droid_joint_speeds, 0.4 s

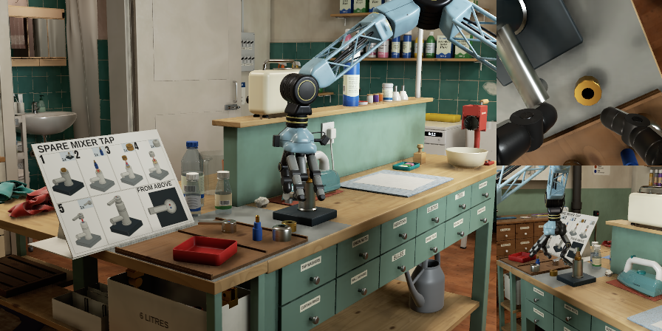R joints 1 53 49 94 -50 54 -84, 687 379 116, 6 1 -100, -88 47 -4, 42, tips 0 -34 175, 30 121 160, 0 31 178, -30 125 157. Torso joints 570. Camera -390 1740 482, 66 -73 -17, -74 -67 0

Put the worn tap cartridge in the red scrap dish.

[-0.11, -0.34, -0.36, 0.14, 0.31, -0.27, 1.51, 0.74, 0.000, -0.006, 0.004, 0.000, 0.005, -0.003, 0.000, 0.015, 0.005, 0.000, 0.005, -0.005, 0.000]
